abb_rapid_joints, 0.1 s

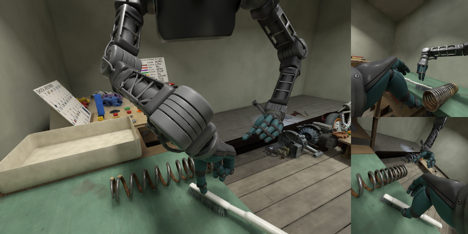R joints 39 13 -41 57 69 -92 -103, 506 -96 899, 0 -1 -100, -59 81 0, 45, tips 15 17 125, 24 76 125, 6 77 125, -10 40 66. L joints -6 47 -53 96 -146 -35 -143, 353 96 919, 28 -85 -44, -82 3 -58, 84, tips 15 3 125, 21 -96 125, 4 -96 125, -13 -97 122. Torso joints 523. Base. Camera 810 -206 1182, -93 11 -35, 14 99 -7
T_ROB_R: MoveAbsJ [38.7,12.7,-40.9,56.8,68.6,-91.8,-102.9], vmax, fine, tool0;
T_ROB_R: g_MoveTo 44.6;
T_ROB_R: Set_thumb [15.2,16.9,124.6];
T_ROB_R: Set_index [23.5,76.4,125.5];
T_ROB_R: Set_middle [6.1,76.6,125.1];
T_ROB_R: Set_ring [-10.2,40.1,65.6];
T_ROB_L: MoveAbsJ [-6.1,47.3,-53.2,96.4,-146.4,-34.7,-143.4], vmax, fine, tool0;
T_ROB_L: g_MoveTo 83.6;
T_ROB_L: Set_thumb [14.9,2.6,124.6];
T_ROB_L: Set_index [20.8,-96.1,125.4];
T_ROB_L: Set_middle [3.7,-96.1,125.4];
T_ROB_L: Set_ring [-12.7,-96.7,121.6];
Set_torso [523.5];
Set_base [0.0,0.0,0.0];

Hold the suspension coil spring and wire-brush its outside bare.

T_ROB_R: MoveAbsJ [38.8,12.6,-40.9,56.7,68.6,-91.7,-102.9], vmax, fine, tool0;
T_ROB_R: g_MoveTo 44.8;
T_ROB_R: Set_thumb [15.3,17.0,124.6];
T_ROB_R: Set_index [23.6,77.1,125.6];
T_ROB_R: Set_middle [6.2,77.1,125.3];
T_ROB_R: Set_ring [-10.1,40.0,65.7];
T_ROB_L: MoveAbsJ [-5.2,32.3,-56.0,79.9,-146.1,-48.5,-140.3], vmax, fine, tool0;
T_ROB_L: g_MoveTo 83.5;
T_ROB_L: Set_thumb [15.0,2.5,124.6];
T_ROB_L: Set_index [20.8,-96.2,125.4];
T_ROB_L: Set_middle [3.8,-96.2,125.4];
T_ROB_L: Set_ring [-12.7,-96.9,121.6];
